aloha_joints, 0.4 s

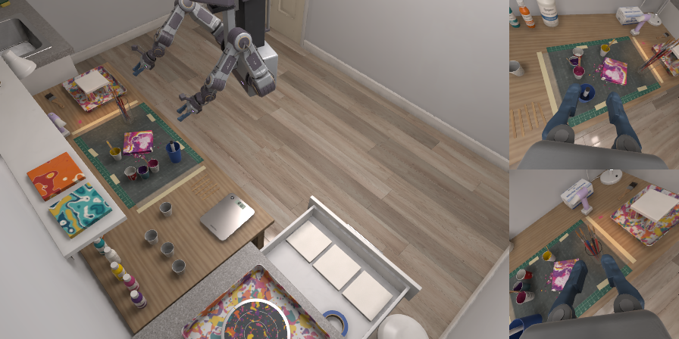R joints 142 25 31 103 42 13 172, 541 -255 320, 77 -18 -62, -23 -97 0, 21. L joints 165 -11 -5 131 -23 18 171, 442 155 320, 76 -23 -61, -29 -96 0, 38. Torso joints 555. Base. Camera 694 1423 1529, -27 -54 -80, -89 45 0
[2.878, -0.200, -0.084, 2.285, -0.405, 0.310, 2.987, 0.53, 2.480, 0.431, 0.538, 1.803, 0.734, 0.235, 3.011, 0.29, 0.555, 0.000, 0.000, 0.000]

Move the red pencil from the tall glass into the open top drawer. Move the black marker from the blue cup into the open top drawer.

[2.878, -0.200, -0.086, 2.286, -0.405, 0.309, 2.985, 0.53, 2.481, 0.431, 0.539, 1.806, 0.734, 0.237, 3.013, 0.29, 0.555, 0.008, -0.040, 0.092]
